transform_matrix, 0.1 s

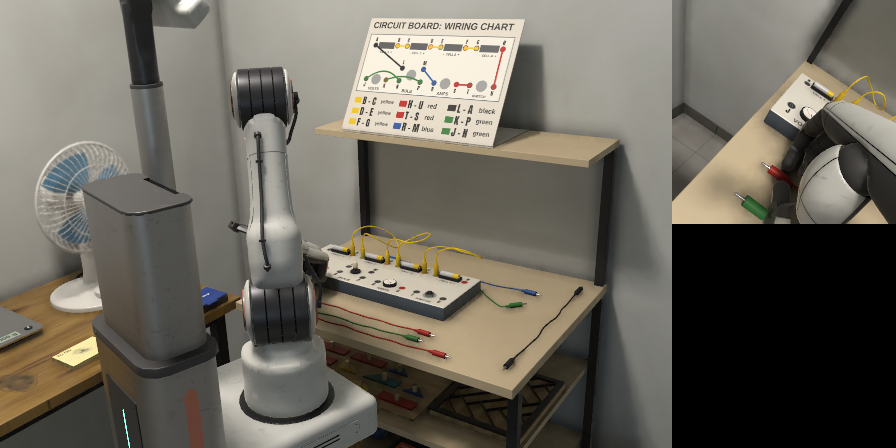R 360 420 747, -4 13 -99, 93 36 1, 6, tips 24 46 155, 25 86 157, 9 62 105, -14 57 94, -31 56 85. Camera -537 -967 1519, 56 75 -34, 79 -61 -5
matrix: -0.355 0.934 -0.035 0.360 0.925 0.356 0.133 0.420 0.137 0.015 -0.990 0.747; gripper: 0.006; thumb: 0.024 0.046 0.155; index: 0.025 0.086 0.157; middle: 0.009 0.062 0.105; ring: -0.014 0.057 0.094; little: -0.031 0.056 0.085

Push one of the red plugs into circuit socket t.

matrix: -0.352 0.935 -0.048 0.360 0.926 0.356 0.127 0.419 0.136 0.000 -0.991 0.744; gripper: 0.001; thumb: 0.024 0.050 0.155; index: 0.025 0.081 0.157; middle: 0.009 0.061 0.105; little: -0.030 0.056 0.085
